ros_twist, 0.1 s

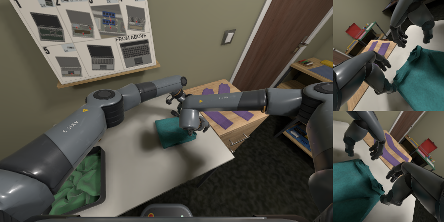R 491 -155 71, 1 1 -100, 63 -78 0, 52, tips 17 13 123, 27 80 124, 6 81 125, -16 81 121. L 619 -117 66, 1 -1 -100, 9 100 -1, 52, tips 17 -12 124, 27 -81 125, 6 -81 124, -16 -81 121. Base. Head 0 49. Camera 128 0 639, 66 0 -75, 0 -100 0

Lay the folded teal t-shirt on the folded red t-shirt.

right_twist: {linear: {x: 0.000, y: 0.000, z: 0.004}, angular: {x: 0.00, y: 0.00, z: 0.00}}
right_gripper: {position: 0.052}
right_thumb: {thumb_x: 0.000, thumb_y: 0.000, thumb_z: 0.000}
right_index: {index_x: 0.000, index_y: 0.000, index_z: 0.000}
right_middle: {middle_x: 0.000, middle_y: 0.000, middle_z: 0.000}
right_ring: {ring_x: 0.000, ring_y: 0.000, ring_z: 0.000}
left_twist: {linear: {x: 0.000, y: 0.001, z: 0.006}, angular: {x: 0.00, y: 0.00, z: 0.00}}
left_gripper: {position: 0.052}
left_thumb: {thumb_x: 0.000, thumb_y: 0.000, thumb_z: 0.000}
left_index: {index_x: 0.000, index_y: 0.000, index_z: 0.000}
left_middle: {middle_x: 0.000, middle_y: 0.000, middle_z: 0.000}
left_ring: {ring_x: 0.000, ring_y: 0.000, ring_z: 0.000}
cmd_vel: {linear: {x: 0.000, y: 0.000}, angular: {z: 0.00}}
head: {pan: 0.00, tilt: 0.00}
